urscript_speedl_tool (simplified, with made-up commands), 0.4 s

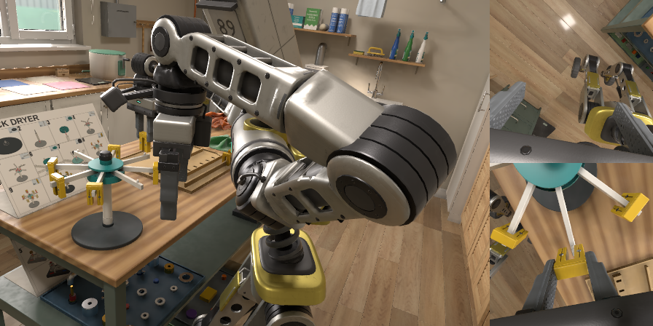R -261 355 1019, 0 100 0, -81 0 59, 35. L -75 243 470, 0 100 0, -4 0 100, 110. Base. Camera 631, 4 37 93, 99 -11 0

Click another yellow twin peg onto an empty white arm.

right: speedl(in_tool([-0.004, 0.005, 0.074, 0.00, 0.00, -0.02]), a=5)
right: rq_move(255)
left: speedl(in_tool([0.000, 0.000, 0.000, 0.00, 0.00, 0.00]), a=5)
left: rq_move(0)
set_base([0.000, 0.000, 0.000])
